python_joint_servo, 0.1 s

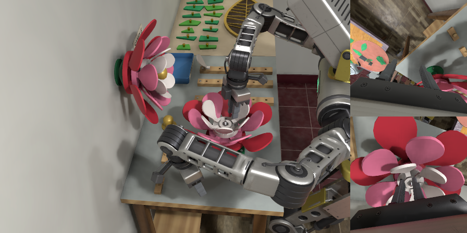R joints 110 3 -89 91 106 -88 -127, 371 82 191, 8 6 -100, -58 81 0, 19. L joints 131 62 -124 79 -62 106 52, 415 407 212, -19 -14 -97, 61 -79 0, 60. Torso joints 308. Base. Camera 209 1012 1086, 27 -67 -69, -95 -28 -10
right.servo_j([1.924, 0.052, -1.556, 1.595, 1.845, -1.534, -2.211])
right.gripper.move(0.019)
left.servo_j([2.294, 1.086, -2.167, 1.377, -1.085, 1.849, 0.909])
left.gripper.move(0.060)
torso.move(0.308)
base.move(0.000, 0.000, 0.000)

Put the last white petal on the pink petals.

right.servo_j([2.004, 0.052, -1.538, 1.553, 1.907, -1.580, -2.034])
left.servo_j([2.292, 1.089, -2.168, 1.382, -1.086, 1.845, 0.910])
torso.move(0.309)
